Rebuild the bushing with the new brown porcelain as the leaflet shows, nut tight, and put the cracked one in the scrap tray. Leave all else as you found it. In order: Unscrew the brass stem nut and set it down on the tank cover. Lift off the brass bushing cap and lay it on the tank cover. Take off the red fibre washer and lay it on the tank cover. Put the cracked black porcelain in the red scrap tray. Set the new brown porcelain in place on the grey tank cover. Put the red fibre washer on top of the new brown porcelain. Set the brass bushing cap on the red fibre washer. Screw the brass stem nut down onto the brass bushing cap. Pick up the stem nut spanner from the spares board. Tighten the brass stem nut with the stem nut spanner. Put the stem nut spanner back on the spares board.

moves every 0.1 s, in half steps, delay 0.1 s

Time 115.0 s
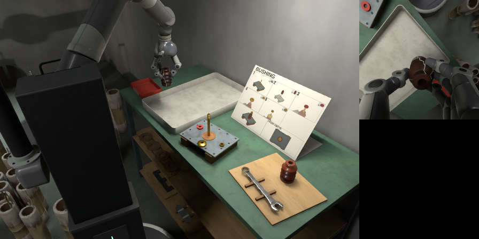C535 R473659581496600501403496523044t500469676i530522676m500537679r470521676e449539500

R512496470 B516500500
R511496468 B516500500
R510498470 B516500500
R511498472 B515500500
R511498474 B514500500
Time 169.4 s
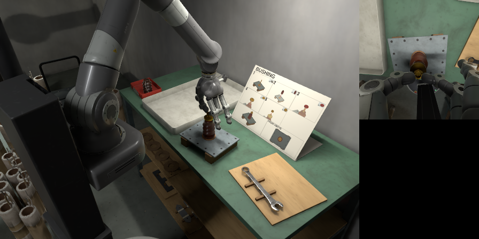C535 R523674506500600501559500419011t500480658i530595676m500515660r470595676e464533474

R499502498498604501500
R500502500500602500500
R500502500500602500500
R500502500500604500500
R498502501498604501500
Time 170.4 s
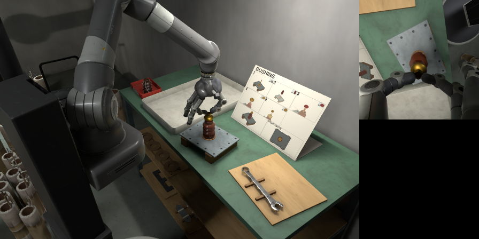C535 R522674507500600500403500477011t500480658i530595676m500515660r470595676e444546491

hold
Rt500503498m500496498
Rt500500501m500499500
Rt500498500m500502500
Rt500497500m500503500
Rt500496500m500504500
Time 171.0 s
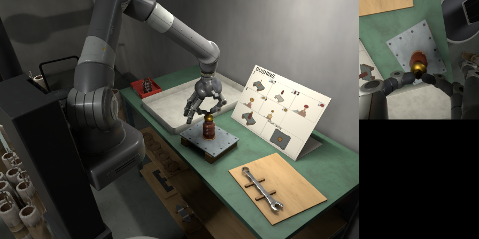C535 R522675507500600501402500479013t500479658i530595676m500515660r470595676e444546491

Rt500499500i500510495m500504500r500510495
Ri500517491m500502500r500519489
Ri500517490r500520488
R502500499500474500500i500516489r500518488
R501500497500430500500i500513490r500512491
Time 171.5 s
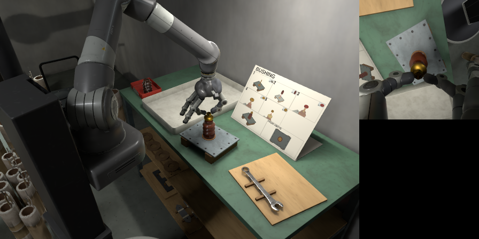C535 R522675507500600500403500476018t500478658i530612667m500519660r470613666e445546491

R501500497500402500500i500510492r500508494
R501500497500394500500r500504496
R500500500500392500500r500502498
R501500502500392500500
R502500499500392500500r500505496
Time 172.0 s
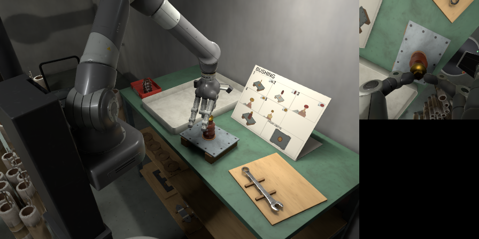C535 R522675506500600500465500406018t500478658i530624658m500519660r470621660e454539483

R502500499500394500500r500505496
R503498501500394500500
R501500502500394500500r500502498
R500500500500394500500
R500500500501394502500i500501499
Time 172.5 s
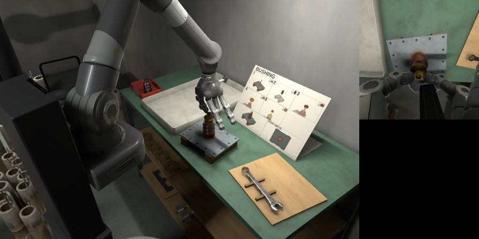C535 R523675506500600500555499416018t500478658i530624658m500519660r470625657e463533475

R500498500501394502500
R503500501500392500500
R501500502500392500500
R500500500500394500500
R500500500500394500500
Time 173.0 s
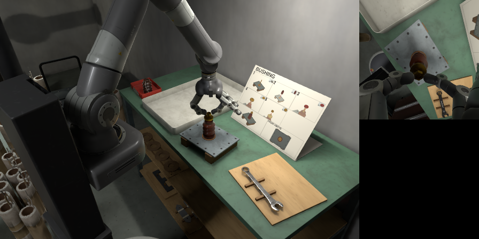C535 R523675507500600500599500516018t500478658i530625657m500519660r470625657e473531466

R500500500500394500500
R498500501501394502500
R498500501499394503500
R500500500500394500500
R500500500500394500500
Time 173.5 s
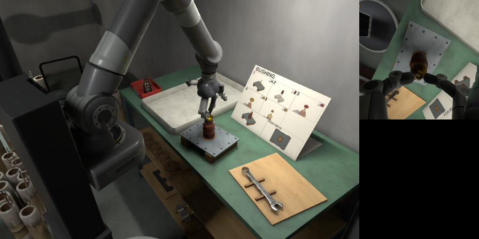C535 R523675507500600500536500593018t500478658i530625657m500519660r470625657e481530459

R500498500500392500500
R500500500500392500500
R497502499500394500500
R497500499500394500500
R499498498500394500500
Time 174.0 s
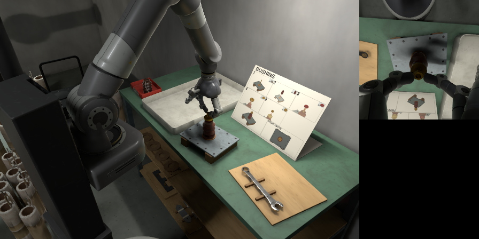C535 R522675507500600500437500577018t500478658i530625657m500519660r470625657e489531451

R499500498500394500500
R500502500500394500500
R500502500500394500500
R500500500500418500500
R499498498500462500500
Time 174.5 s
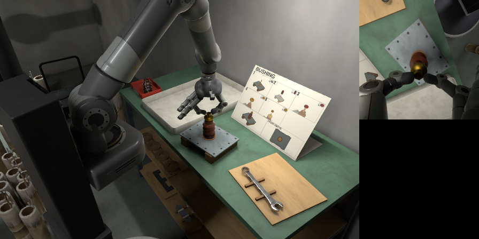C535 R522675507500600500401500487018t500478658i530625657m500519660r470625657e497534444

hold
hold
hold
Rt500505500m500495500
hold
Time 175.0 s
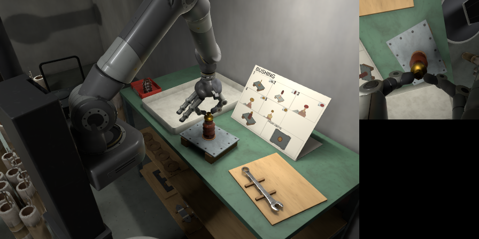C535 R522675507500600500402500478018t500478658i530625657m500519660r470625657e498534443

Rt500505500m500495500
Rt500500499m500499499
R500502500t500501498i500497502m500496497r500497502
Rt500502498i500493506m500495497r500494505
R500502500500524500500i500493506m500495498r500493506
R498500501500568500500t500503499i500493506r500493506
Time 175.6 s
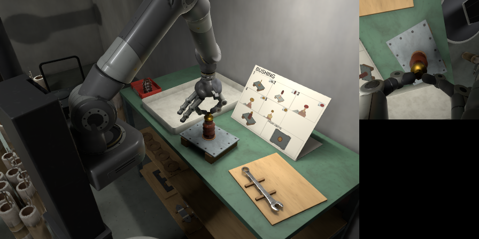C535 R522675507500600500402500481012t500480658i530621660m500516660r470621660e498534443

R499500503500598500500i500492506r500492506
R499502503500608500500r500493505
R501502502500608500500
R501502502500608500500i500496503r500495503
R501502502500608500500
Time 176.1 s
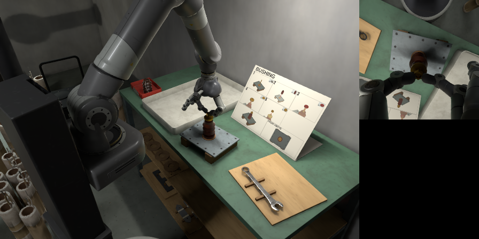C535 R522675507500600500421500561012t500480658i530612667m500515660r470612667e491532449

R500502500500606500500
R500502500500606500500
R500502500500608500500i500500499
R500502500500608500500
R500502500500606500500i500499500
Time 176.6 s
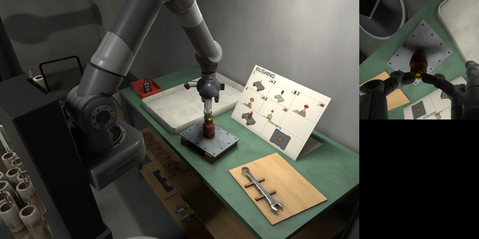C535 R523675507500600500524500597012t500480658i530608669m500515660r470608669e484530456

R500502500500606500500
R500502500500608500500
R500502500500608500500
R500502500500606500500
R500502500499606498500
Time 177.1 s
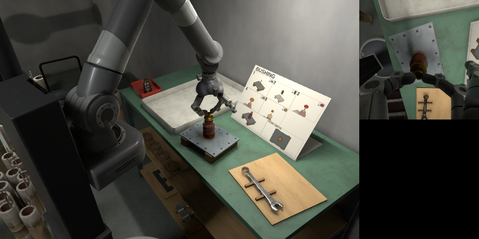C535 R523675507500600500596500528012t500480658i530608669m500515660r470608669e476530463

R498502501499606498500
R498502501500608500500
R498502501500608500500
R498502501500606500500t500504498i500498502m500495498r500497502
R498502501500606500500i500495503m500494498r500495503
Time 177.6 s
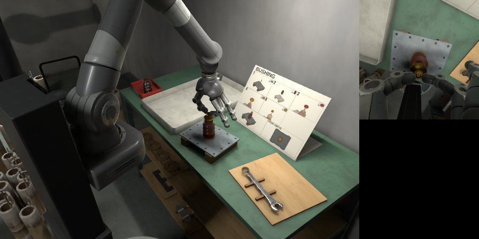C535 R523675506500600500572500431012t500481658i530608669m500516660r470608669e467532471

R498502501500608500500i500493504m500493497r500493504
R498502501498608501500i500494503r500492504
R498502501498606501500i500493503r500493504
R498502501500606500500
R498502501499608498500i500495502r500496502
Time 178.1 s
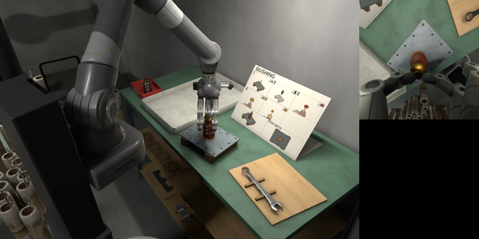C535 R522675506500600500487500401012t500481658i530600674m500516660r470599674e457536480

R498502501500608500500
R498502501500606500500
R498502501498606501500
R498502501498582501500
R500502500500538500500
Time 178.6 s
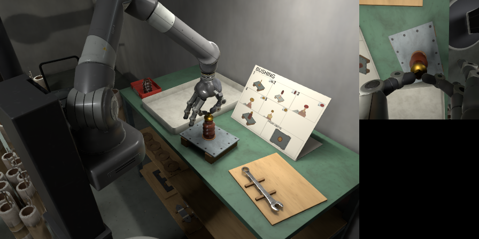C535 R522675507500600500405500469012t500481658i530595675m500515660r470595676e446545490

R500502500
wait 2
Rt500502499m500496499
Rt500501500m500499500
Rt500498500m500502500
Rt500497500m500503500
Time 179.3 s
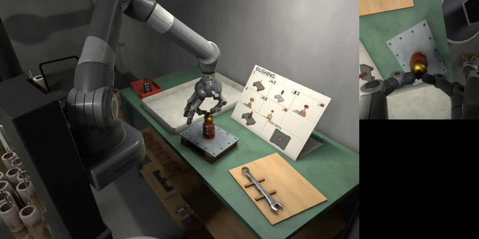C535 R522675507500600500402500478012t500480658i530595675m500515660r470595676e444547491

Rt500497500
Ri500502499m500503500r500502499
Ri500514493r500515492
Rt500501500i500517491r500519489
R502500499500476500500i500520488r500519488
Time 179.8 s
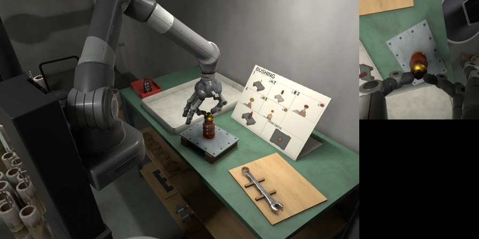C535 R522675507500600500402500478018t500478658i530603672m500519660r470604672e445547491

R501500497500432500500i500515490r500515489
R501500497500402500500i500511491r500511492
R501498497500392500500
R498500501500392500500i500504496
R498500501500392500500i500505496r500501499
